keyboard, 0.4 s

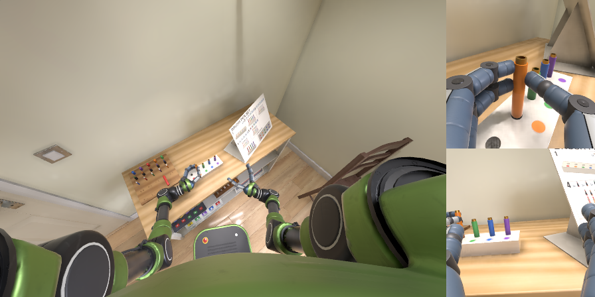R 97 832 362, -58 -26 77, 80 0 60, 126, tips 0 -75 146, 12 74 147, -12 74 147. L -168 844 400, 39 0 92, 92 1 -39, 9, tips 0 12 144, 12 -14 146, -12 -13 146. Base. Camera 940, 0 84 54, 100 0 0

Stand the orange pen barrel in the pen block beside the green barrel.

L> f5 x9
